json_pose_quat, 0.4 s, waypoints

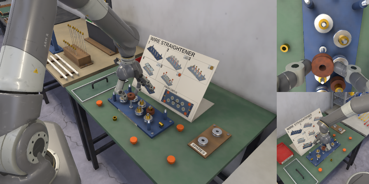R 503 322 106, 1 0 -100, 99 14 1, 34, tips 0 -30 176, 30 101 174, 0 27 178, -30 102 174. Base. Camera 161 -420 725, 37 71 -60, 88 -48 -4
{"arm": {"position": [0.503, 0.322, 0.106], "rotation": [0.002, 0.654, 0.756, 0.002], "gripper": 0.034, "thumb": [0.000, -0.030, 0.176], "index": [0.030, 0.101, 0.174], "middle": [0.000, 0.027, 0.178], "ring": [-0.030, 0.102, 0.174]}, "base": [0.000, 0.000, 0.000]}

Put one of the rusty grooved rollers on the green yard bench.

{"arm": {"position": [0.502, 0.228, 0.123], "rotation": [0.001, 0.724, 0.689, -0.001], "gripper": 0.020, "thumb": [0.000, -0.019, 0.173], "index": [0.030, 0.096, 0.176], "middle": [0.000, 0.009, 0.172], "ring": [-0.030, 0.100, 0.174]}}
